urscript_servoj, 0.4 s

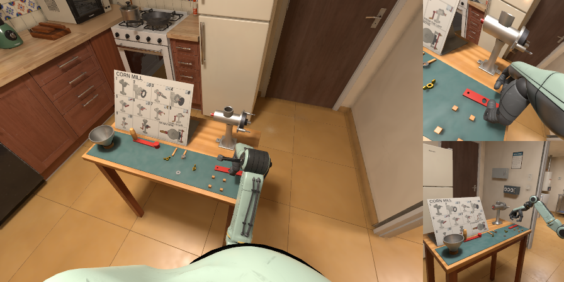R joints -16 8 123 11 -94 8, 540 202 55, -6 21 -98, 96 28 0, 18, tips 22 30 129, 23 83 130, 8 52 89, -13 48 80. Torso joints 585. Base. Head 31 49. Camera 97 41 739, 56 34 -75, 52 -85 0
servoj([-0.2715, 0.1399, 2.1531, 0.1866, -1.6383, 0.1369])
rq_move(214)
set_thumb([0.022, 0.030, 0.129])
set_index([0.023, 0.083, 0.130])
set_middle([0.008, 0.052, 0.089])
set_ring([-0.013, 0.048, 0.080])
set_torso([0.585])
set_base([0.000, 0.000, 0.0000])
set_head([0.5490, 0.8513])

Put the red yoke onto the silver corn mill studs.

servoj([-0.2715, 0.1069, 2.1092, 0.1865, -1.5625, 0.1231])
rq_move(215)
set_thumb([0.023, 0.030, 0.129])
set_base([0.000, 0.000, -0.0005])
set_head([0.5467, 0.8517])
